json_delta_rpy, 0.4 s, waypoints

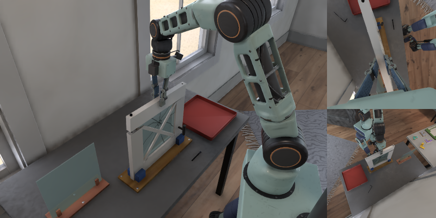R 453 -212 338, 2 3 -100, -93 36 0, 21. Base. Camera 191 581 934, 23 -76 -61, -95 -31 2

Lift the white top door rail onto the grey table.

{"arm": {"position": {"x": -1.4, "y": -2.4, "z": 11.6}, "rotation": {"roll": 2.7, "pitch": -1.4, "yaw": -0.1}, "grip": 0.00}}
